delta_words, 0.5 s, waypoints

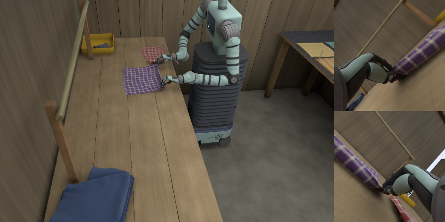R -29 1053 1772, -71 70 -10, -69 -71 -10, 0, tips 9 32 104, 17 37 104, 5 44 105. L 8 1055 1490, -70 71 -11, 70 71 11, 0, tips 18 -37 103, 18 -49 105, 4 -33 103. Base. Camera 1893, 2 66 75, 100 -4 0

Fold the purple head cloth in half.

R right 9 down 8 away 2 tipaway 0t510536478i497479487m499487492 L right 9 down 8 away 2 tipaway 0t500471481i497522489m501508494 B500500500
